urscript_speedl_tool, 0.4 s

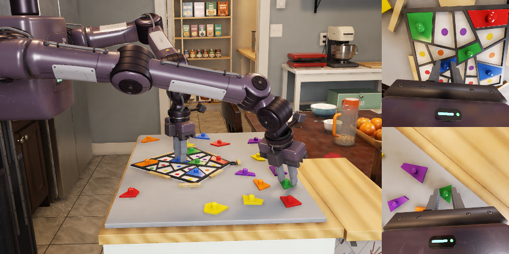R 249 410 890, 26 93 26, 70 0 -71, 27. L -43 410 1071, 0 100 0, 53 0 -85, 21. Base. Camera 443, -1 28 96, 100 2 0

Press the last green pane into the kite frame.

speedl(in_tool([0.000, 0.000, 0.001, 0.00, 0.00, 0.00]), a=5) # right
rq_move(255) # right
speedl(in_tool([0.000, -0.001, -0.005, 0.00, 0.00, 0.00]), a=5) # left
rq_move(190) # left
set_base([0.000, 0.000, 0.000])
